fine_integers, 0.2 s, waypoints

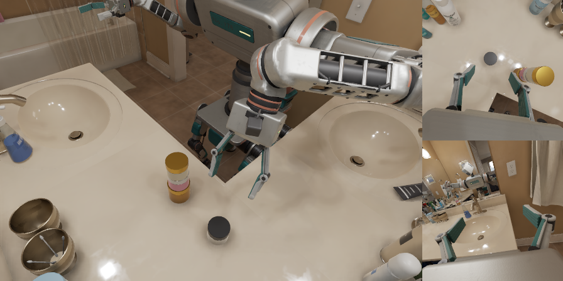R 497 -543 226, 99 11 -7, 11 -99 -8, 144. L 614 416 170, 38 9 -92, 25 -97 1, 92. Camera 887 592 627, -50 -47 -72, -73 68 6
49700,-54272,22601,-22072,-386,-20505,14390,61435,41589,16958,-30102,-3765,-6219,9202

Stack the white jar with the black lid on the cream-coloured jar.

49723,-54278,22581,-22082,-377,-20505,14393,61310,42489,16184,-29929,-4131,-6262,9202
